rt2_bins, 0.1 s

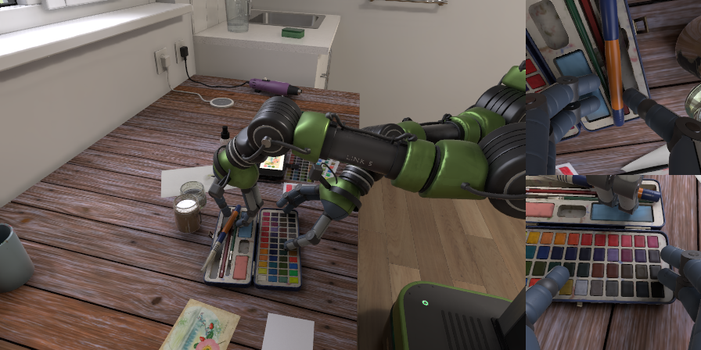R 612 164 778, 74 15 -66, 28 -96 10, 84, tips 0 -51 145, 12 51 147, -12 50 147. L 725 168 779, 5 -1 -100, 97 -23 5, 20, tips 0 17 145, 12 -20 146, -12 -19 147. Camera 559 634 1220, 19 -80 -57, -97 -25 3

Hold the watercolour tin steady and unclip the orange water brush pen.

0 128 128 128 128 128 128 20 128 127 128 128 128 128 128 128 128 127 128 128 128 126 128 213 128 128 128 128 127 129 128 128 128
